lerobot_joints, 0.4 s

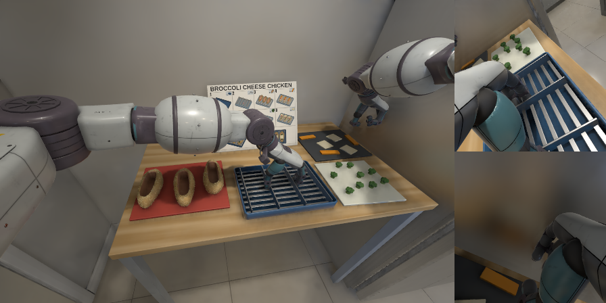R joints -36 137 26 53 95 -71 101, 841 -736 965, 0 -1 -100, -11 -99 1, 21, tips 24 30 133, 25 87 135, 8 54 93. L joints 119 12 -99 95 95 -44 -10, 619 -265 905, 0 0 -100, 1 100 0, 85, tips 22 -5 154, 30 -110 155, 6 -111 155. Torso joints 407. Base. Camera 232 -13 1370, 78 -11 -62, -14 -99 0
{"right_j1.pos": -36.1, "right_j2.pos": 137.3, "right_j3.pos": 26.3, "right_j4.pos": 53.0, "right_j5.pos": 95.3, "right_j6.pos": -71.0, "right_j7.pos": 101.4, "right_grip.pos": 17, "right_thumb_x.pos": 24.0, "right_thumb_y.pos": 29.6, "right_thumb_z.pos": 133.1, "right_index_x.pos": 25.2, "right_index_y.pos": 86.8, "right_index_z.pos": 135.1, "right_middle_x.pos": 8.5, "right_middle_y.pos": 54.5, "right_middle_z.pos": 93.3, "left_j1.pos": 119.4, "left_j2.pos": 12.2, "left_j3.pos": -99.3, "left_j4.pos": 95.2, "left_j5.pos": 95.2, "left_j6.pos": -44.3, "left_j7.pos": -10.3, "left_grip.pos": 71, "left_thumb_x.pos": 21.9, "left_thumb_y.pos": -5.3, "left_thumb_z.pos": 153.5, "left_index_x.pos": 29.7, "left_index_y.pos": -110.3, "left_index_z.pos": 154.6, "left_middle_x.pos": 6.1, "left_middle_y.pos": -111.0, "left_middle_z.pos": 154.6, "t1.pos": 406.5, "forward.pos": 0.0, "left.pos": 0.0, "turn_left.pos": 0.0}

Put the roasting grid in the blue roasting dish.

{"right_j1.pos": -36.1, "right_j2.pos": 137.3, "right_j3.pos": 26.3, "right_j4.pos": 53.1, "right_j5.pos": 95.3, "right_j6.pos": -71.0, "right_j7.pos": 101.4, "right_grip.pos": 17, "right_thumb_x.pos": 24.0, "right_thumb_y.pos": 29.9, "right_thumb_z.pos": 133.0, "right_index_x.pos": 25.1, "right_index_y.pos": 86.7, "right_index_z.pos": 134.3, "right_middle_x.pos": 8.7, "right_middle_y.pos": 54.5, "right_middle_z.pos": 93.7, "left_j1.pos": 118.7, "left_j2.pos": 12.1, "left_j3.pos": -99.6, "left_j4.pos": 95.0, "left_j5.pos": 94.5, "left_j6.pos": -43.9, "left_j7.pos": -10.4, "left_grip.pos": 58, "left_thumb_x.pos": 23.6, "left_thumb_y.pos": -36.4, "left_thumb_z.pos": 151.5, "left_index_x.pos": 29.0, "left_index_y.pos": -89.3, "left_index_z.pos": 153.6, "left_middle_x.pos": 5.9, "left_middle_y.pos": -100.2, "left_middle_z.pos": 153.6, "t1.pos": 406.6, "forward.pos": 0.1, "left.pos": 0.0, "turn_left.pos": 0.0}
